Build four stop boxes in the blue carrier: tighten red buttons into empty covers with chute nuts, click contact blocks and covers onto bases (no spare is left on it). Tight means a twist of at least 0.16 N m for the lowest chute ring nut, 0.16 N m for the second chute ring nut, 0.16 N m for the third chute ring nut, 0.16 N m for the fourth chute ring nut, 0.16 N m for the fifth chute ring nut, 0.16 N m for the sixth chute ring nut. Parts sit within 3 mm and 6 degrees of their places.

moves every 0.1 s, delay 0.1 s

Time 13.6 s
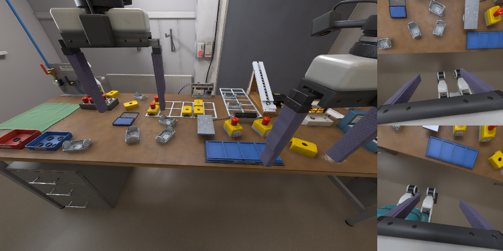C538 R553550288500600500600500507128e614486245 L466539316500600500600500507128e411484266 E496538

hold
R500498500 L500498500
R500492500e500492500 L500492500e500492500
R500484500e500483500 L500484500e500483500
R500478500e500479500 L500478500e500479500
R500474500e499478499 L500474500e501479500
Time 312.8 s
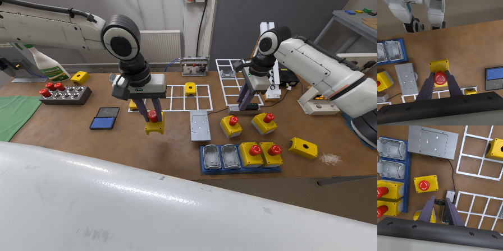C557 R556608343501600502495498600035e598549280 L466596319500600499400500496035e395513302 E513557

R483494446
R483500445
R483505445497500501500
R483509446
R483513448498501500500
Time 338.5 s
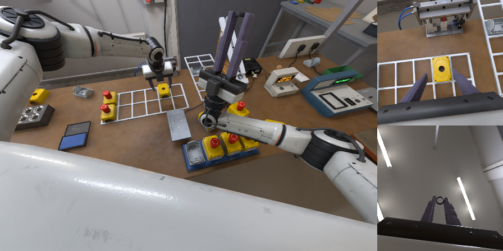C557 R521523328510403522439511578025e578574278 L460622393491594532596499527081e423529317 E513557

R466508455512521491500
R471507461510518492500
R477506470508514494500
R487504484505508496500
R496501496
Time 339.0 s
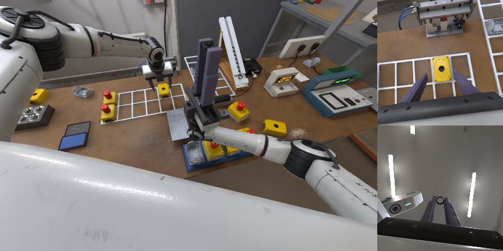C557 R506526307501400502468501595025e573579276 L460623393491594532596499527081e423529317 E513557

hold
hold
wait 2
R499500501
hold
hold
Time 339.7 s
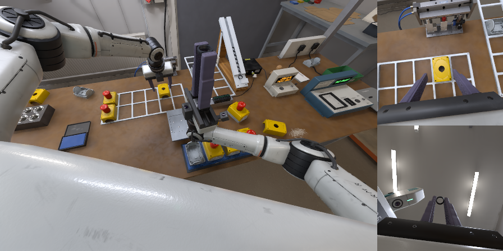C557 R505526306500400501469501595025e573579276 L460623393491594532596499527081e423529317 E513557

R500499500
hold
hold
L502505506500501501500
L503511512501502501500
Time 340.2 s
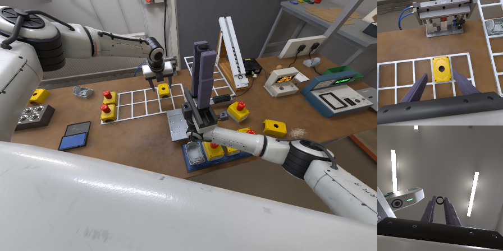C557 R505526307500400501469501595025e573579276 L460623394491594533596500527081e424530317 E513557

L502517512
L499518509
L499515506
L500511504
L500506502
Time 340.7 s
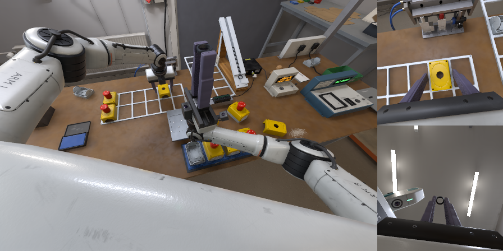C557 R505526307500400501469501595025e573579276 L460632398491594533597500526081e430538318 E513557

hold
hold
L499500500500500500472
L499500500
hold
hold
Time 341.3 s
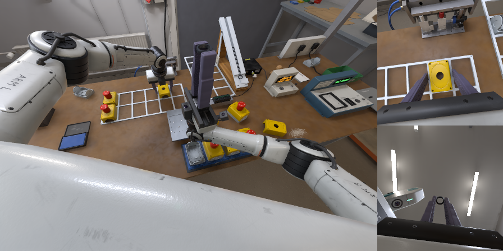C557 R505526307500400501469501595025e573579276 L460632398491594533597500525063e430538318 E513557

hold
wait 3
L500488500
L500477500
R500500500 L500473499500501500500e493481500
L501474495499502500500e493479499
